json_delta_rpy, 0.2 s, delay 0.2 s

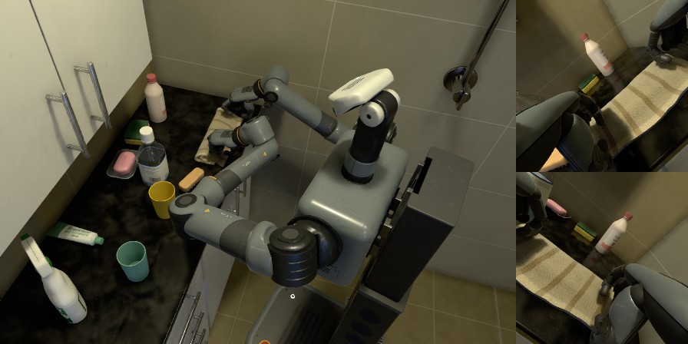R 564 -338 887, 15 6 -99, 95 28 16, 16, tips 17 24 108, 26 69 109, 6 43 75, -13 40 67. L 512 -154 886, 16 0 -99, -98 -14 -16, 11, tips 17 -28 107, 26 -66 108, 6 -43 71, -13 -40 63. Base. Camera -31 628 1893, 30 -58 -76, -86 -50 5

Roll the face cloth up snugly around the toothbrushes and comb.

{"right": {"position": {"x": 10.6, "y": -3.0, "z": 1.6}, "rotation": {"roll": 0.0, "pitch": 0.6, "yaw": 0.0}}, "left": {"position": {"x": 7.7, "y": 8.6, "z": 1.0}, "grip": 0.17}}
